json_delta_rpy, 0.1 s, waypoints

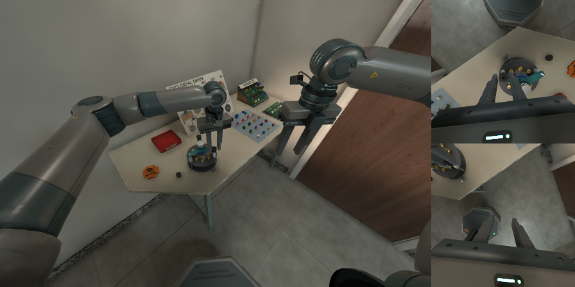R 438 -264 1008, 0 0 -100, 0 -100 0, 50. L 594 -31 874, 0 0 -100, -27 96 1, 32. Base. Camera 137 -7 1353, 71 -5 -70, -7 -100 0

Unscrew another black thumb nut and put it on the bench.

{"right": {"position": {"x": 0.1, "y": 0.5, "z": -0.2}, "rotation": {"roll": -0.1, "pitch": 0.0, "yaw": 0.0}}, "left": {"position": {"x": -0.8, "y": 0.0, "z": -0.2}, "rotation": {"roll": -0.5, "pitch": 0.0, "yaw": -34.5}}, "base": {"forward": -0.6, "left": 0.2, "turn_left": 0.0}}
